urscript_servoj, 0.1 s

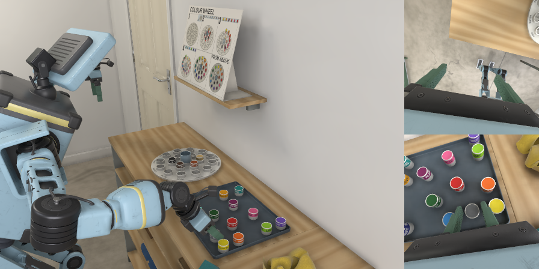R joints 127 93 -110 114 -114 45 31, 497 -506 33, 59 -1 -80, -1 -100 0, 42. L joints 155 74 -89 124 -61 112 -124, 348 346 264, 0 0 -100, 0 -100 0, 110. Torso joints 364. Base. Camera 100 -1290 717, 39 83 -39, 90 -44 -4
servoj([2.2233, 1.6250, -1.9241, 1.9843, -1.9864, 0.7910, 0.5342]) # right
rq_move(159) # right
servoj([2.7020, 1.2925, -1.5545, 2.1713, -1.0706, 1.9537, -2.1625]) # left
rq_move(0) # left
set_torso([0.364])
set_base([0.000, 0.000, 0.0000])

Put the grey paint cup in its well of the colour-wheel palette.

rq_move(251) # right
